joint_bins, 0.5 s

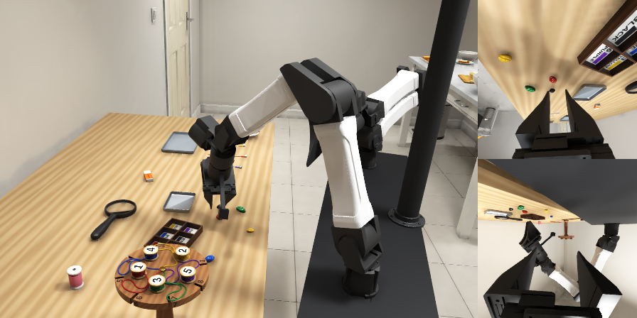R joints 55 -65 176 -6 82 4, 183 -78 131, 43 86 -27, -88 47 10, 75. L joints 25 21 111 21 71 -33, 421 94 57, 25 -48 -84, 89 46 1, 29. Camera 122 993 609, 24 -88 -41, -96 -28 3

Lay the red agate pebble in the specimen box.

128 128 128 128 128 128 255 132 137 130 116 129 130 100
